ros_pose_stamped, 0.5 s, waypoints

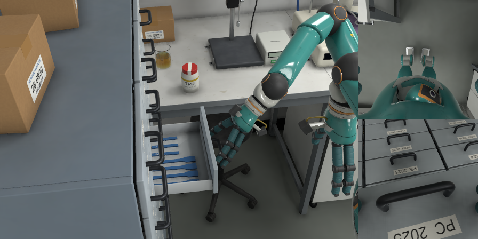R 507 -231 1107, 70 18 -69, -5 98 20, 126, tips 0 -75 145, 12 74 147, -12 75 146. L 304 8 1264, 0 0 -100, 0 -100 0, 126, tips 0 75 145, 12 -74 147, -12 -74 147. Camera 653 580 1916, -4 -76 -65, -99 9 -5
right_pose: {position: {x: 0.5072, y: -0.2313, z: 1.1075}, orientation: {x: 0.017, y: 0.920, z: 0.103, w: 0.377}}
right_gripper: {position: 0.1261}
right_thumb: {thumb_x: 0.0000, thumb_y: -0.0751, thumb_z: 0.1455}
right_index: {index_x: 0.0115, index_y: 0.0736, index_z: 0.1467}
right_middle: {middle_x: -0.0115, middle_y: 0.0748, middle_z: 0.1463}
left_pose: {position: {x: 0.3039, y: 0.0084, z: 1.2638}, orientation: {x: 1.000, y: 0.001, z: 0.001, w: 0.000}}
left_gripper: {position: 0.1261}
left_thumb: {thumb_x: 0.0000, thumb_y: 0.0751, thumb_z: 0.1454}
left_index: {index_x: 0.0115, index_y: -0.0741, index_z: 0.1465}
left_middle: {middle_x: -0.0115, middle_y: -0.0741, middle_z: 0.1465}

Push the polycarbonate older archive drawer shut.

right_pose: {position: {x: 0.6221, y: -0.2345, z: 1.1067}, orientation: {x: 0.023, y: 0.897, z: 0.101, w: 0.430}}
right_thumb: {thumb_x: 0.0000, thumb_y: -0.0749, thumb_z: 0.1456}
right_middle: {middle_x: -0.0115, middle_y: 0.0736, middle_z: 0.1468}
left_pose: {position: {x: 0.3044, y: 0.0081, z: 1.2638}, orientation: {x: 1.000, y: 0.001, z: 0.001, w: 0.001}}
